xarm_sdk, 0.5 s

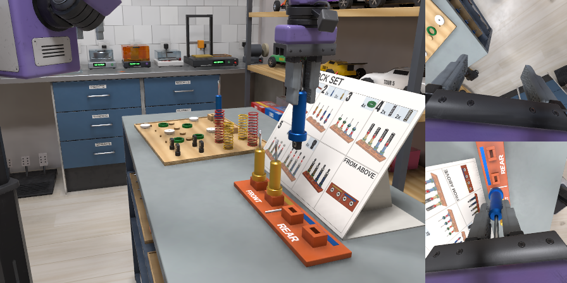R 73 -768 1084, 0 1 -100, -73 69 0, 23. L 489 165 1154, 0 0 -100, 0 100 0, 94. Base. Camera -593 -950 1220, 83 45 -31, 48 -88 0
right.set_servo_cartesian([72.7, -768.2, 1084.2, 179.8, 0.5, -133.4])
right.set_gripper_position(207)
left.set_servo_cartesian([488.8, 164.7, 1153.6, 180.0, 0.1, 180.0])
left.set_gripper_position(850)
base.move(0.0, 0.0, 0.0)

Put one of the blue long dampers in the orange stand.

right.set_servo_cartesian([72.7, -769.4, 981.3, 180.1, 0.0, -133.6])
right.set_gripper_position(0)
left.set_servo_cartesian([489.8, 165.4, 1153.2, 180.0, 0.0, 180.0])
